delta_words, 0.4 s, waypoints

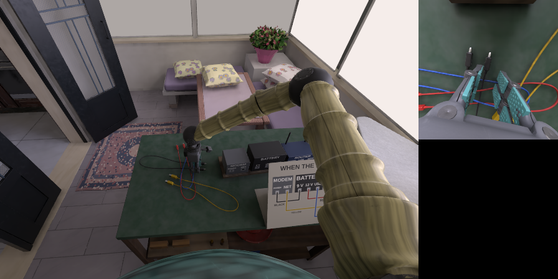R -72 813 609, 0 100 1, -13 1 -99, 32. Base. Head -12 45. Camera 851, 0 71 71, 100 0 0

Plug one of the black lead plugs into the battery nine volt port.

R right 16 down 11 away 6 ccw 8 close 9 B500500500
